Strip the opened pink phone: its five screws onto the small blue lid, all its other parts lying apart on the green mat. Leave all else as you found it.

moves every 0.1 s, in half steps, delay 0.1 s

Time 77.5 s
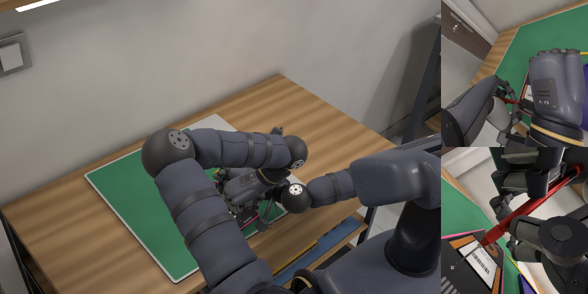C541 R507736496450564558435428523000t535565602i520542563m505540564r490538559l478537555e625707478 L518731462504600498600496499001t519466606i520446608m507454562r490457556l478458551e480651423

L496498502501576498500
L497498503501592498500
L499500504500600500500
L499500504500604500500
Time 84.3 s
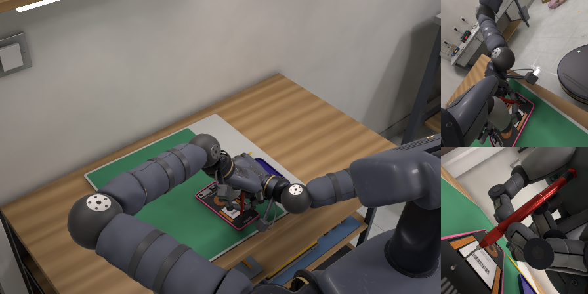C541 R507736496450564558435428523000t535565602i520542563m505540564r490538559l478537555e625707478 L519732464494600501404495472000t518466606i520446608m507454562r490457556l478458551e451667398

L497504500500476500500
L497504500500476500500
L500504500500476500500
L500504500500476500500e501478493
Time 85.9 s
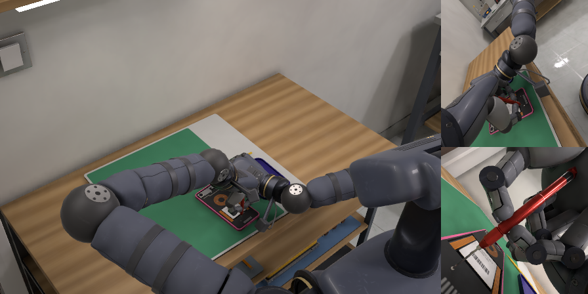C541 R507736496450564558435428523000t535565602i520542563m505540564r490538559l478537555e625707478 L518732464495600498433495426000t518466606i520446608m507454562r490457556l478458551e452656394

L500504500499472502500
L498504499499472502500
L498504499500474500500
L498504499500474500500
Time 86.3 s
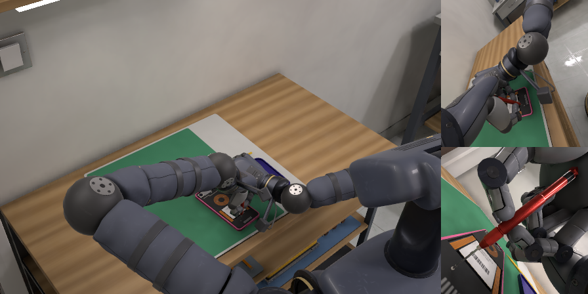C541 R507736496450564558435428523000t535565602i520542563m505540564r490538559l478537555e625707478 L518732464495600497449495414000t518466606i520446608m507454562r490457556l478458551e453653394

L498504499500474500500
L500504500500472500500e506494508
L500504500500472500500
L498504499500474500500
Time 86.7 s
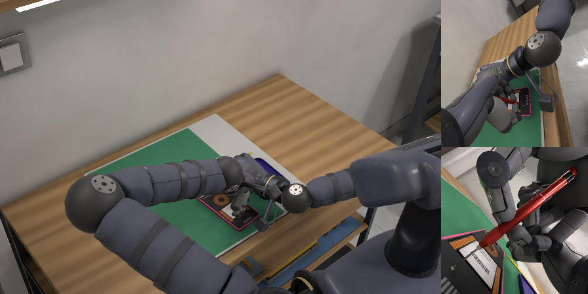C541 R507736496450564558435428523000t535565602i520542563m505540564r490538559l478537555e625707478 L518732464496600496467495406000t518466606i520446608m507454562r490457556l478458551e454652395

L498504499500474500500
L498504499500472500500
L500504500500472500500
L500504500499474502500
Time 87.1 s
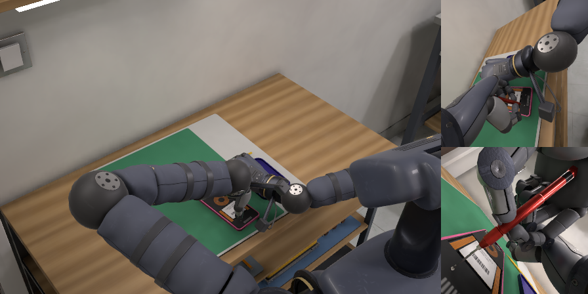C541 R507736496450564558435428523000t535565602i520542563m505540564r490538559l478537555e625707478 L517732464497600496486495401000t518466606i520446608m507454562r490457556l478458551e455652397

L498504499499474502500
L500504500500478500500
L500504500500484500500e507498511
hold
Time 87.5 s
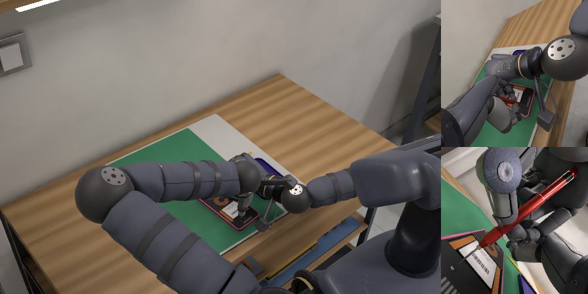C541 R507736496450564558435428523000t535565602i520542563m505540564r490538559l478537555e625707478 L517732464498600495504495400000t518466606i520446608m507454562r490457556l478458551e457652400

hold
hold
hold
hold
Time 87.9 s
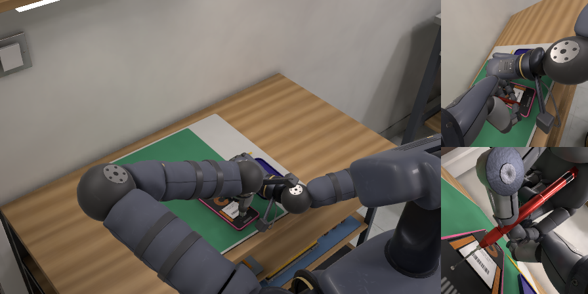C541 R507736496450564558435428523000t535565602i520542563m505540564r490538559l478537555e625707478 L517732464498600495508495400000t518466606i520446608m507454562r490457556l478458551e457652401

L501504498500488500500
L500504497500476500500
L500504497500464500500e519496524
L500504497500454500500
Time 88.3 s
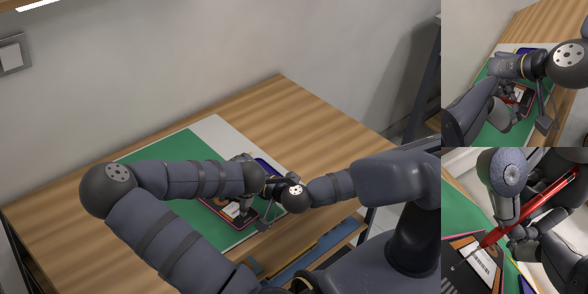C541 R507736496450564558435428523000t535565602i520542563m505540564r490538559l478537555e625707478 L517732464498600495516495401000t518466606i520446608m507454562r490457556l478458551e458652402

L500504497500450500500
L500504497500450500500e533496535
L500504497499448502500
L500504497499448502500t501495497i500506498
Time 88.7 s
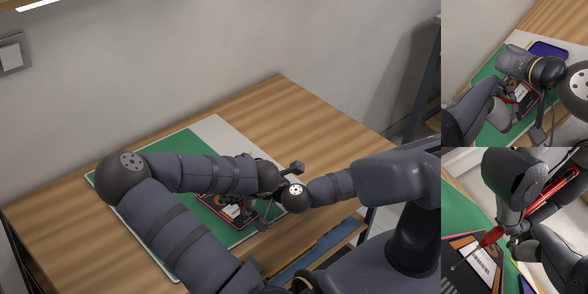C541 R507736496450564558435428523000t535565602i520542563m505540564r490538559l478537555e625707478 L517732463501600495549495413000t518466606i520446608m507454562r490457556l478458551e464651408

L501504498500448500500
L500504497500448500500
L500504497500448500500e533502530
L501504498499448502500
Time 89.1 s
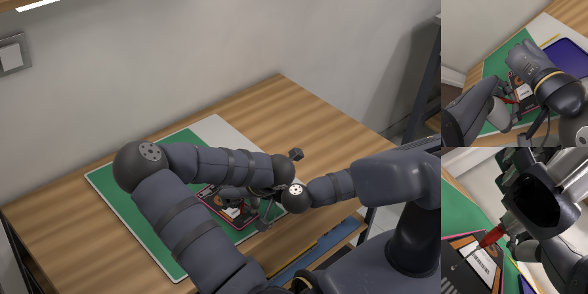C541 R507736496450564558435428523000t535565602i520542563m505540564r490538559l478537555e625707478 L517732463502600495579495438000t518466606i519446608m507454562r490457556l478458551e470651415

L501504498497448500500
L501504498498448499500
L501504498500450500500
L503504497500452500500e523508519
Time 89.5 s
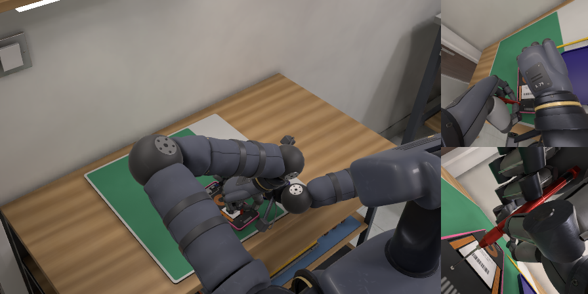C541 R507736496450564558435428523000t535565602i520542563m505540564r490538559l478537555e625707478 L518732463504600496596495473000t519466606i519446608m507454562r490457556l478458551e476653420

L501504498500458500500
L501504498500470500500
L501504498500484500500
L500504500
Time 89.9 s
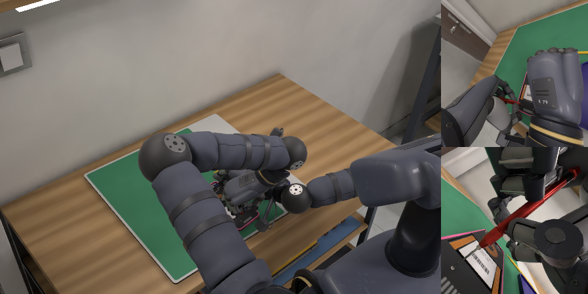C541 R507736496450564558435428523000t535565602i520542563m505540564r490538559l478537555e625707478 L518732462505600498600495502000t519466606i519446608m507454562r490457556l478458551e479654423

hold
hold
L500502500
L500498500
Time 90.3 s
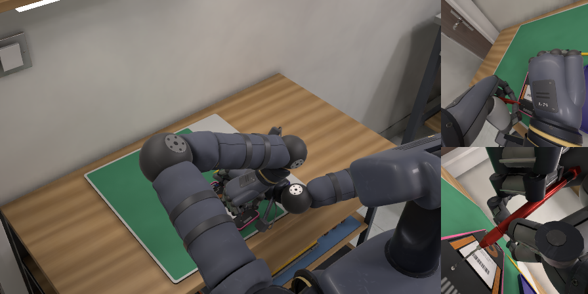C541 R507736496450564558435428523000t535565602i520542563m505540564r490538559l478537555e625707478 L518732462505600498600495504000t519466606i519446608m507454562r490457556l478458551e479654424

L500496500t499495497i501507496
L500494500500502500500
L500494500500514500500
L500496500500530500500
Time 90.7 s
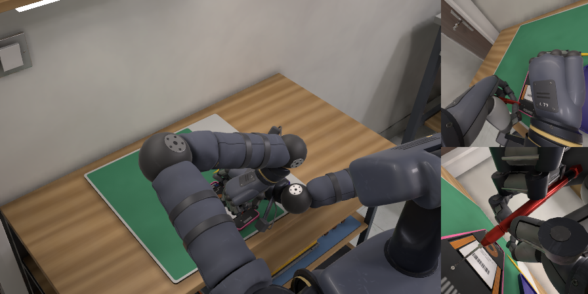C541 R507736496450564558435428523000t535565602i520542563m505540564r490538559l478537555e625707478 L518731462505600498600495504000t518466606i519446609m507455562r490457556l478458551e479654423

L499498502501550498500
L497500503501568498500e470486473
L499500502500582500500
L499500502500592500500
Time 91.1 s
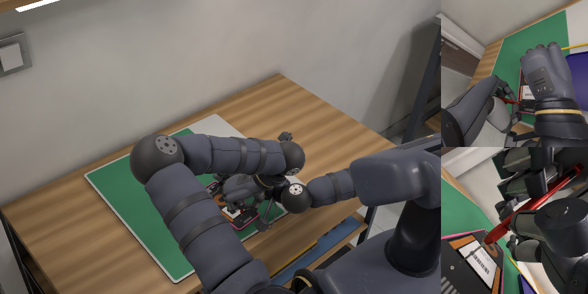C541 R507736496450564558435428523000t535565602i520542563m505540564r490538559l478537555e625707478 L517731463505600496595494468000t518466606i519446609m507454562r490457556l478458551e475652420

L500500503500594500500e447494448
L500500503500594500500
L500498503500596500500
L502498501500596500500e446510437
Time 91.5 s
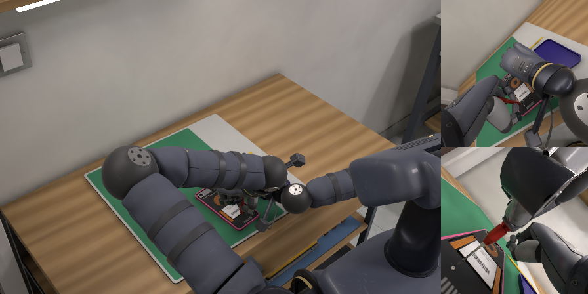C541 R507736496450564558435428523000t535565602i520542563m505540564r490538559l478537555e625707478 L517731463501600494552494415000t518466606i519446609m507454562r490457556l478458551e464651409

L502500501500594500500
L503500503501592498500e467504449
L503500503500582497500e481494463
L500498503501572498500
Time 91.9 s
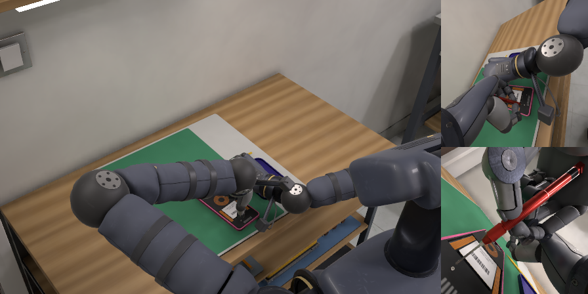C541 R506736496450564558435428523000t535565602i520542563m505540564r490538559l478537555e625707478 L518731464496600495483494402000t518466606i519446609m507454562r490457556l478458551e454653397

L500500503500566500500
L502500501500566500500e487534497
L504500501500566500500e479570501
L503500500500570500500e481594507
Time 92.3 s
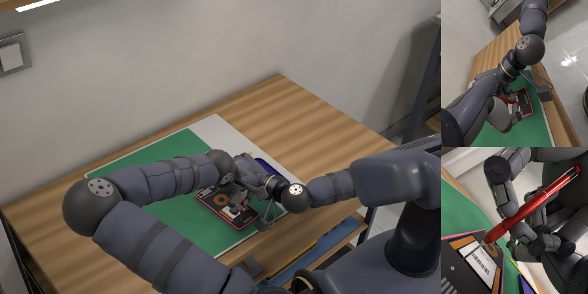C541 R507736496450564558435428523000t535565602i520542563m505540564r490538559l478537555e625707478 L518731464494600497436494423000t518466606i519446609m507454562r490457556l478458551e452655394

L501502498500580500500e492590516
L500502497500586500500t499496498i502507495
L504500498500580500500
L504498498500568500500
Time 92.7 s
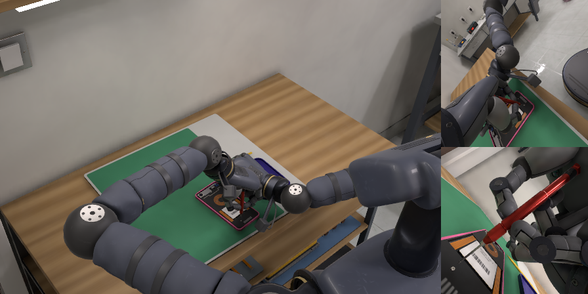C541 R506736496450564558435428523000t535565602i520542563m505540564r490538559l478537555e625707478 L518731464494600500405494470000t518466606i519446609m507454562r490457556l478458551e450672397

L501500498500550500500
L500500500500532500500
hold
L500500500500498500500
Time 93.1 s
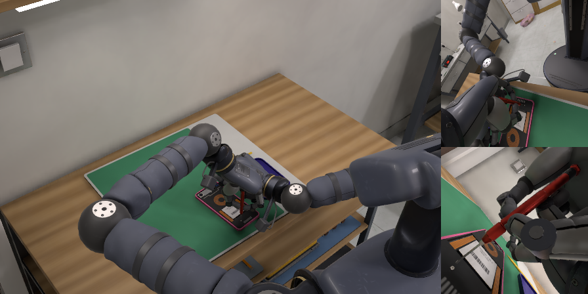C541 R507736496450564558435428523000t535565602i520542563m505540564r490538559l478537555e625707478 L519731464495600503401495509000t517466607i520446608m507454562r490457556l478458551e454677404

L500502500500492500500
L500502500500492500500
hold
L500502500
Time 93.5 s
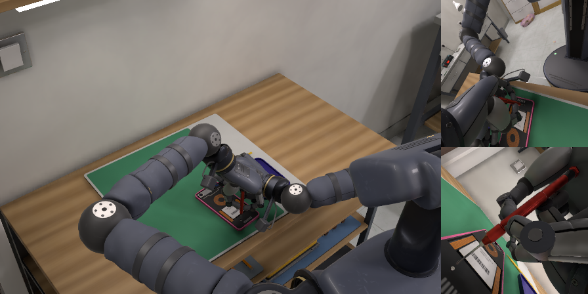C541 R507736496450564558435428523000t535565602i520542563m505540564r490538559l478537555e625707478 L519731464495600503400495506000t517466607i520446608m507454562r490457556l478458551e453677403

Le502490501
L500502500
L500502500
hold
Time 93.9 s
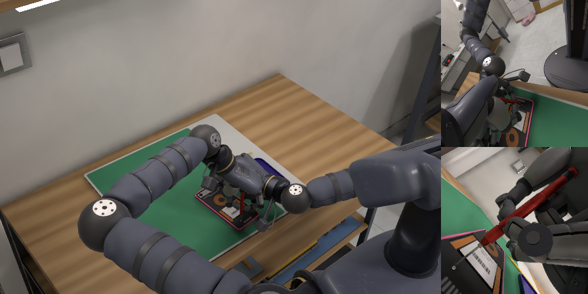C541 R507736496450564558435428523000t535565602i520542563m505540564r490538559l478537555e625708478 L519732464495600502400495505000t517466607i520446608m507454562r490457556l478458551e453675403

hold
hold
hold
L500498500500498500500
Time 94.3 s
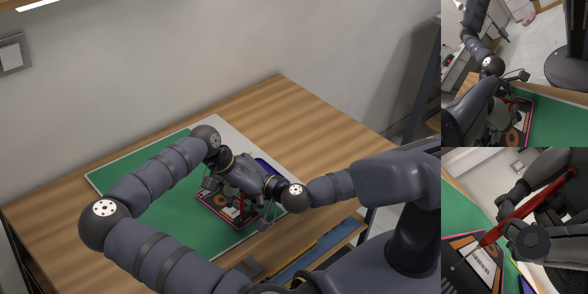C541 R507736496450564558435428523000t535565602i520542563m505540564r490538559l478537555e625707478 L519732464495600503400495505000t517466607i520446608m507454562r490457556l478458551e453676403

L500496500
L500496500502496501500
hold
L501500498500498500500
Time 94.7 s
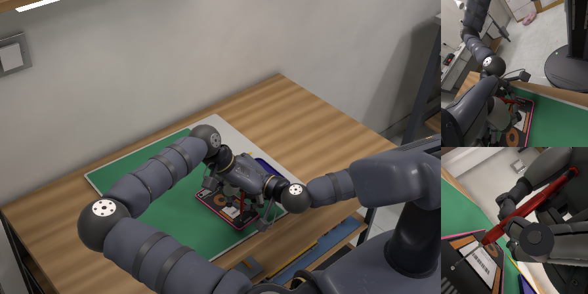C541 R507736496450564558435428523000t535565602i520542563m505540564r490538559l478537555e625708478 L519731464495600503400494504000t517466607i520446608m507454562r490457556l478458551e453675403

hold
hold
L500502500t501495497
L500504500
hold
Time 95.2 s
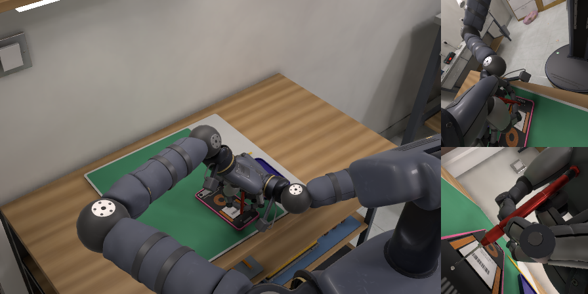C541 R507736496450564558435428523000t535565602i520542563m505540564r490538559l478537555e625708478 L519732464495600503400494503000t517466607i520446608m507454562r490457556l478458551e453675403

hold
hold
hold
L500498500500498500500
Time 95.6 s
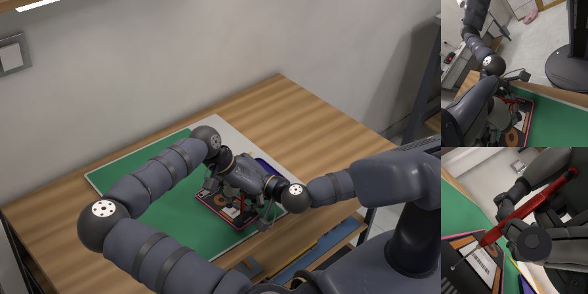C541 R507736496450564558435428523000t535565602i520542563m505540564r490538559l478537555e625708478 L519732464495600503400494503000t518466607i520446608m507454562r490457556l478458551e453675403

L500496500501496498500
L500496500501496498500
L501498498500496500500
hold
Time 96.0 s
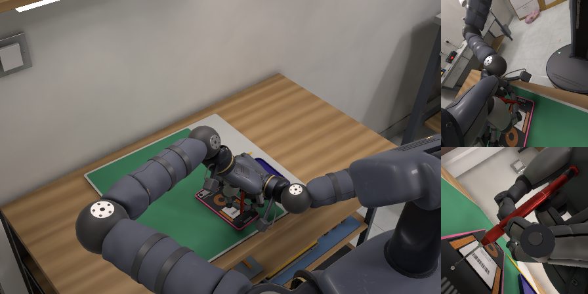C541 R507736496450564558435428523000t535565602i520542563m505540564r490538559l478537555e625708478 L519731464495600503400495501001t518466607i520446608m507454562r490457556l478458551e453675402

hold
hold
L500502500
L500504500
hold
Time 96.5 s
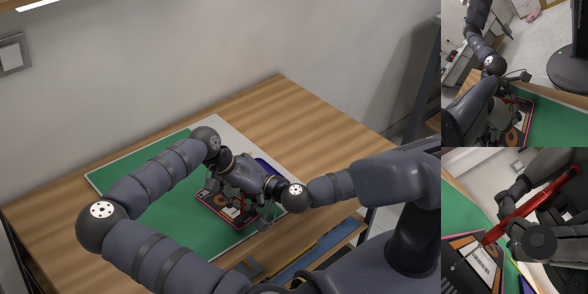C541 R507736496450564558435428523000t535565602i520542563m505540564r490538559l478537555e625708478 L519732464495600503400495500001t518466607i520446608m507454562r490457556l478458551e453675402

L500502500
hold
hold
hold
